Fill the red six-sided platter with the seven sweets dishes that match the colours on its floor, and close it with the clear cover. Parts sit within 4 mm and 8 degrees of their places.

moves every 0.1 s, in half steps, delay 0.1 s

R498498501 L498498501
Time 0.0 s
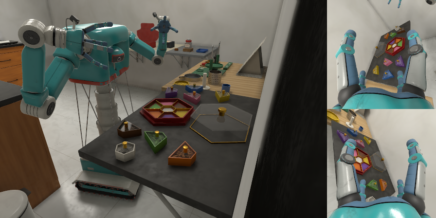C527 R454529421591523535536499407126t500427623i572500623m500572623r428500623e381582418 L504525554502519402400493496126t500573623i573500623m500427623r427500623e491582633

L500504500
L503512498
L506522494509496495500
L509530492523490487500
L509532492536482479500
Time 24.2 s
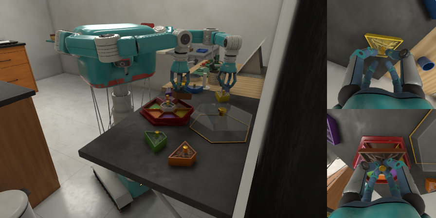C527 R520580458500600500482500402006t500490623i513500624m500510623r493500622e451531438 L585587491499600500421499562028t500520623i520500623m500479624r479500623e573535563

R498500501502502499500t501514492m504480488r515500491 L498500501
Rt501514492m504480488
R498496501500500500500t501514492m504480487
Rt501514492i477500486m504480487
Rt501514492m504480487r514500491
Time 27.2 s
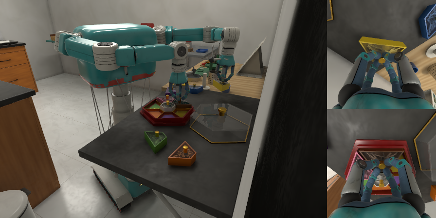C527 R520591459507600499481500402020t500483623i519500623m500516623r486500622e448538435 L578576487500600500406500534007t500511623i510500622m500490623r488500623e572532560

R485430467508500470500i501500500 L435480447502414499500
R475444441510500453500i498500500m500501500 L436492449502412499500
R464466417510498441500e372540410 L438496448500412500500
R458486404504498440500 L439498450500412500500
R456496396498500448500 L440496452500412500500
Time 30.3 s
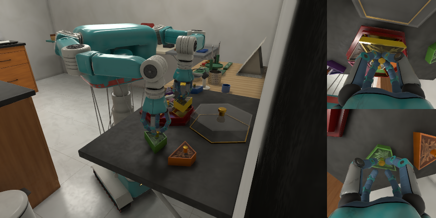C527 R496594392500600500488500401028t500479623i521500623m500521623r480500623e428538418 L523583441498600498545500410007t500510623i510500622m500490623r489500623e543534512

R499514503t500505500m500495500r505500500 L499524503m501520487
R499508503t500505500i494500500r505500500 L499522503m501520487
R498502501t500505500i494500500m500495500r505500500 L499518503i487499493m502520487r521499487
Rt500505500i494500500m500495500r505500500 L498514501i487499493m502520488r521499487
Rt500505500i494500500m500495500r505500500 L498506501i487499493m502520488r521499487
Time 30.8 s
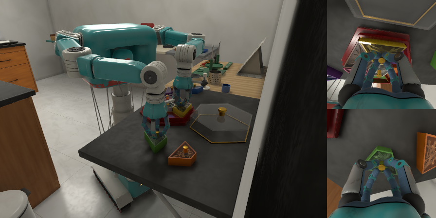C527 R496597392500600500488500401017t500485623i515500624m500516623r485500623e428540418 L523590441498600499544500410007t500510623i510500622m500490623r489500623e543538512

Rt500500499i500500499m500495500r506500500 Li487499493m502520487r521499487
Rm500495500r506500500 Li487499493m502520487r521499487
Rt500504498i494500497m500496498r504500498 Li487499493m502520487
Rt500509496i486500494m500490494r510500493 Lt500490494i490499495m501516491r516499490
R501492502t500512495i482500492m500486491r513500491 Lt500496498i497500498m501506497r506500497
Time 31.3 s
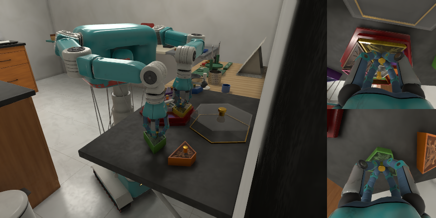C527 R496597392500600500488500401011t500487623i514500623m500511624r490500624e428540418 L523591441498600498544499410007t500510623i510500622m500490622r489500623e543538512

R501486502 Lt500501500i501500500m500499500r499500500
R499480503 L500496500t500502500i502500500m500498500r498500500
R498476501i484500491 L498494501t500503500i503500500m500497500r497500500
R499464503500502500500 L498482501t500504500i504500500m500496500r497500500
R500452507500506500500t500511494i482500489m500486491r514500491 L499466503497500499500t500507500i508500501m500492500r493500500
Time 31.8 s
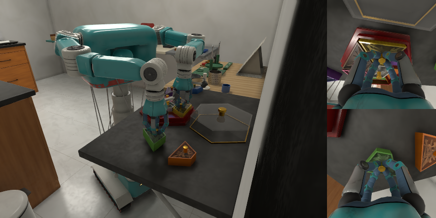C527 R496594392500600500488500401008t500489623i512500624m500510623r491500623e428538418 L523591441498600499544500410012t500513623i512500622m500487623r486500623e543538512

R497446515500510500500t500513493i480500488m500484490r516500490 L498442513490502499500t500506500
R495446524500512500500t500514492i478501487m500482489r518501489 L497428523481504495500r496500500
R496448533500514500500r517501489 L494436542472506491500i503500500
R496452537500516500500i478501486r517501489 L492454562464510490500
R496458546500522500500i478501486m499483489 L491470577463512489500
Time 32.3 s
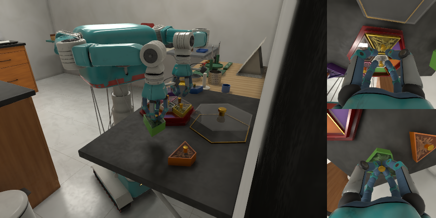C527 R496582396500600500479500402007t500489623i512500623m500510622r491500622e426532417 L522577445502599485541485410027t500520623i520500623m500480623r480500623e552531520

R496470569501532502500 L487482593464514486500
R493482592501540502500 L482494605469516486500
R491490604501546502500i478501486m499483489r517501490 L482498617481518488500
R492494611500552500500 L482498626497520488500
R492496613500554500500i478501486m499483490r516501490 L483496623521522492500
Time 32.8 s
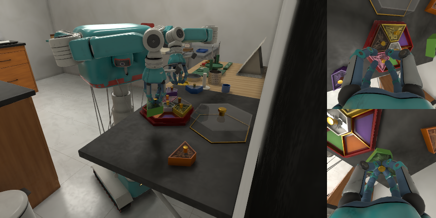C527 R494575417500600500449500414007t500489623i511500623m500510622r491500622e422530415 L520573470509589456526455415027t500520623i521500623m500479623r480500623e567530544

R493496615501552502500t500514492i478501486m499483490r517501490 L485498617540522498500
R494498610501544502500i478501486m499483490r516501490e526510513 L487508605549518504500
R494502601499536503500i477501486m499483490r516501491 L489520592551516508500
R493506585500526500500i477501486m498483490r516502491 L490536563544512509500
R494510566500516500500i477502486m498483490r516502491 L494548534532508507500
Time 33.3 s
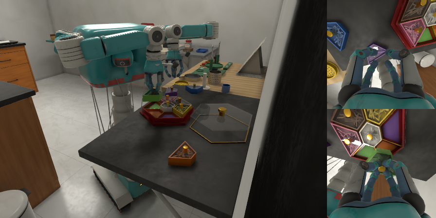C527 R493576446500600500418499443007t500489623i511500623m500510623r491500622e427531417 L516576500504599485509484402027t500520623i521500623m500479623r480500623e571526554

R496512541500508500500i477502485m498483489r516502490 L496542514516504504500
R499512522i477502485m498483489r516502490 L499528505
R498510508i477502485m498483489r516502490 L498514501
R498506501t499515491i477502485m498483490r516502490 L498506501500500500500
R500502500i477502485m498484490r516502490 L498502501
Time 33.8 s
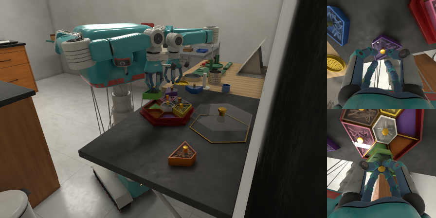C527 R492579456500600500414500449007t500489623i511500623m500510622r491500623e430533419 L516586505500600499506499400027t500520623i521500623m500479623r480500623e571532553

Rt499515491i477502485m498484490r516502491 L498500501
R498498501t499515491i477502485m498484490r516502491
R498498501t499515491i477502485m498483490r516502491 L498498501
Rt499515491i477502484m497483490r516502490
Rt499515491i477502484m497483490r516503490
Rt499515491i477502485m497483490r516503490
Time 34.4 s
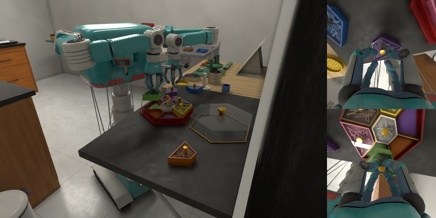C527 R492580456500600500414500449007t500490623i511500623m500510623r490500623e430533419 L516587505500600500506500400027t500520623i521500623m500479623r480500623e571533553

R500500504499500498500t499515491i477502485m497483490r516503490 L500502500
R501502509495502496500t499515491i477503485m497483490r516503490 L500508500
R501506509493502495500t499515491i477503485m497483490r516503491 L500514500
R501508509494500494500t499515491i477503485m497483490r516503491 L498520501
R501518506t499515491i477503485m497483490r516503491 L498524501
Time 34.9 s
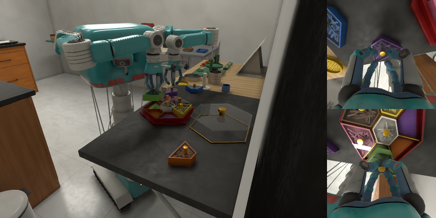C527 R492581457502600497414500450007t500490623i511500623m500510623r490500623e430533419 L516589504500600500506500400027t500520623i521500623m500479623r480500623e571534553

R499528503497500499500t499515491i477503485m497483490r516503490 L498524501t500497500i497500500m500503500r504500500
R498530501t499515491i477503485m497483490r516503490 L498518501t500495500i495500500m500505500r505500500
R498528501t499515491i477503485m497483490r516503490 L498510501r505500500
R498526501t499515491i477503485m497483490r516503491 L498504501t500495500i495500500m500505500r505500500
R498522501t499515491i477503485m497483490r516503491 Lt500495500i495500500m500505500r506500500
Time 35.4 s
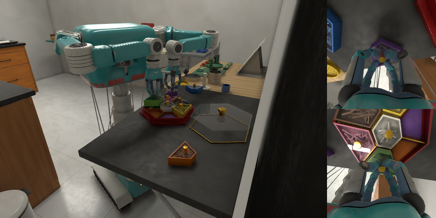C527 R492588458504600495414501449007t500490623i511500623m500510623r490500623e430537419 L516595504500600500506500400020t500516623i517500623m500483623r483500623e570538552

R501518502t499515491i477503485m497483490r516503491 Lt500495500i495500500m500505500r506500500
R499516503t499515491i477503485m497483490r516503490 Lt500495500i495500500m500505500r506500500
R498508501t499515491i477503485m497483490r516503490 Lt500500499i495500500m500501500r501500499
Rt499515491i477503485m496483490r516503490 Lt500497498i495500497m500505497r506500496
Rt499514491i477503485m496483490r516504491 Lt500492495i488500493m500513493r514500492
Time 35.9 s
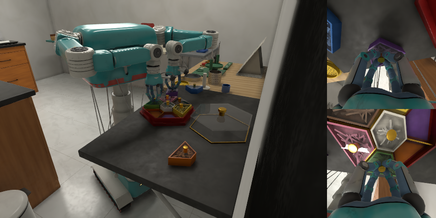C527 R492594458504600495414501449007t500490623i511500623m500510623r491500623e430540420 L516595504500600500506500400011t500512624i512500624m500487624r488500624e570538552

Rt499514491i477503485m496483490r516504491 Lt500487493i483500489m500519489r520500488
Rt499512493i481502488m498486492r513503493 Lt500487493i482500489m500519489r520500488
Rt500505498i492501497m499494498r505501498 L500492500i482500489
R498498501t500499500i501500500m500501500r499500500 L500488500
R498496501t500498500i502500500m500502500r498500500 L500486500
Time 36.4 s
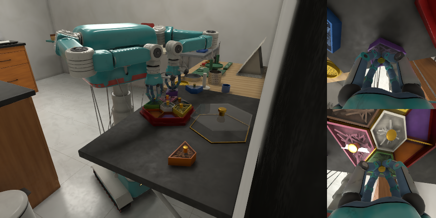C527 R493594458504600495414501449008t500489623i512500623m500510623r490500623e430540420 L516595504500600500506500400007t500510622i510500622m500489623r490500623e570538552

R498494501t500497499i503500499m500503499r497500499 L498484501
R500484500t500496500i503500500m500504500r496500500 L498474501500498500500
R498468501t500492500i508500499m500508500r491500500 L499466498500496500500
R497440499i506500499 L500460496500494500500
R498414497t500496500i504500500 L499456494502492499500
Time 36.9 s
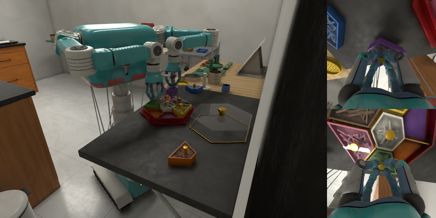C527 R492590458504600495414501449019t500483623i516500623m500515623r485500623e430538419 L516590504500600500507500400007t500510622i510500622m500489623r490500623e570535552

R493394483494500494500 L498454485502484499500
R484386465486500487500 L497452474500476500500
R473406437477500481500 L495452464500470500500
R465436412472500475500 L496456456500464500500
R459468392469500470500 L494466434502450499500
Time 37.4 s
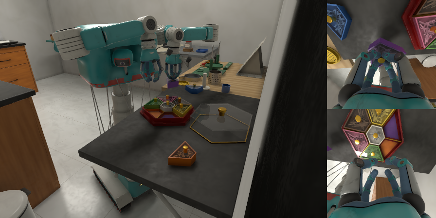C527 R490565449513598485414503449027t500479623i521500623m500520623r479500623e423523416 L515578498500600500525500403007t500510622i510500622m500489623r490500623e569528548

R457490386466500469500 L492480410501434497500
R456498384464500470500 L489490400501424497500
R456500384464502470500 L490496402500422500500
R458500388468502472500 L491498404500422500500
R460500394472500475500 L491498401499422498500
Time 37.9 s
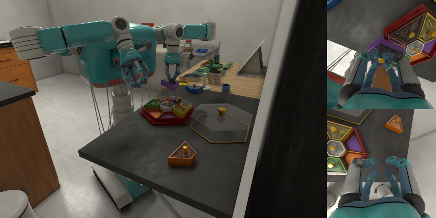C527 R479561418539581457416512447028t500479623i521500623m500520623r479500623e394524408 L513573475500600501576501435007t500510622i510500622m500489623r490500623e560525531

R466498409477500481500 L490498399499422498500
R471498426483500487500 L490498399499424498500
R483496450491500492500 L492498398499432498500
R487496470495500496500 L491500401500440500500
R492498486 L492506414500456500500
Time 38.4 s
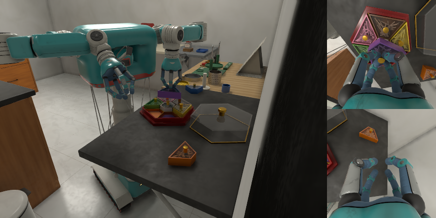C527 R472561395551565444418515444028t500479623i521500623m500520623r479500623e374527409 L511573448500600500600500500007t500510622i510500622m500489623r490500623e544524513

R498498497 L496510433499472498500
L498512457
L499512478497496499500
L500508493
L500504500
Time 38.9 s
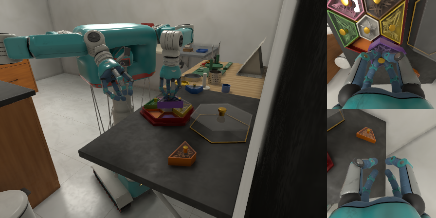C527 R471561393551564443418515444028t500479623i521500623m500520623r479500623e372527409 L509577432500600500597500524007t500510622i510500622m500489623r490500623e527526503

L498500501
L498500501
hold
hold
hold
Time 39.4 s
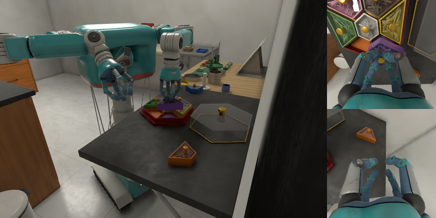C527 R471561393551565443418515444028t500479623i521500623m500520623r479500623e372527409 L509578432500600500597500524007t500510622i510500622m500489623r490500623e527527503

L497504502498502501500
L495514503494504501500
L495522503
L497526502
L497528502
L497528502498500501500i482501488m499518488r518501489
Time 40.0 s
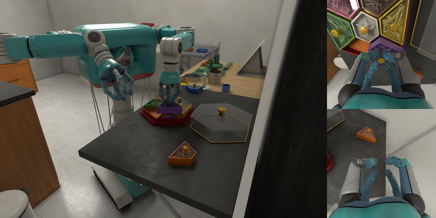C527 R471561393551565443418515444028t500479623i521500623m500520623r479500623e372527409 L509583432500600497598501522007t500510622i510500622m500489623r490500623e529530504

L498526504
L499522503
L498518501
L498514501
hold
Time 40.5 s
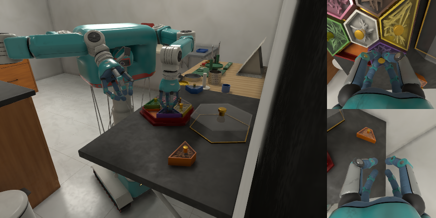C527 R471561393551565443418515444028t500479623i521500623m500520623r479500623e372527409 L508590432499600496598502522007t500510622i510500622m500489622r489500623e530534504

hold
Li482501489m499518489r518501489
hold
Lt500491495i486501492m499514492r514501492
Lt500497499i495500498m500505498r505500498
Lt500501500i501500500m500499500r499500500
L499496503t500502500i502500500m500498500r498500500
L499494503t500503500i503500500m500497500r497500500
L500484500t500504500i504500500m500496500r496500500
L500468500t500507500i507500500m500493500r492500500
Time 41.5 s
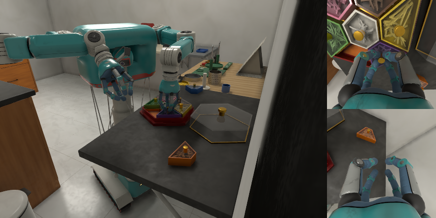C527 R471561393551565443418515444028t500479623i521500623m500520623r479500623e372527409 L508591432499600497598502522012t500513623i513500623m500486623r487500623e530534504

L501444502t500506500i506500500m500494500
L504422502499500498500t500505500
L514402508492502493500r498500500
L529392514482502489500
L554404526474500483500i501500500
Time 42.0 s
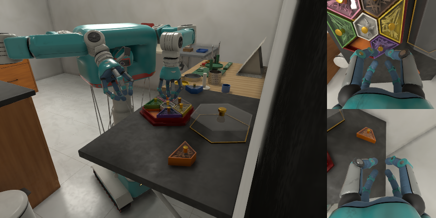C527 R471561393551565443418515444028t500479623i521500623m500520623r479500623e372527409 L510575433501600494598500521027t500520623i520500623m500480623r480500623e532525505

L576428535467500480500
L593460541461502476500
L600486546460502475500
L601500548460502475500
L600500546460502475500
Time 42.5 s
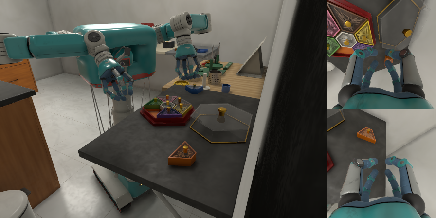C527 R471561393551565443419515444028t500479623i521500623m500520623r479500623e372527409 L532559441520591463597488522028t500521623i520500623m500479623r480500623e554515526

L595500544464500477500
L590500540467500480500
L577500534475500484500
L562500527484500488500e521510560
L541498518492500493500e511502540
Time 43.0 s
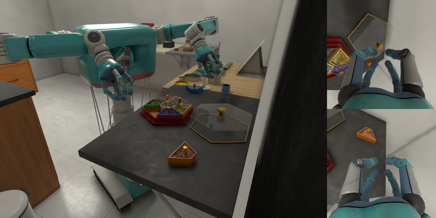C527 R471561393551565443418515444028t500479623i521500623m500520623r479500623e372527409 L558559451536569437593476527028t500521623i520500623m500479623r480500623e569520551

L524496509495500496500e505500520
L510496506
hold
R498496501
hold
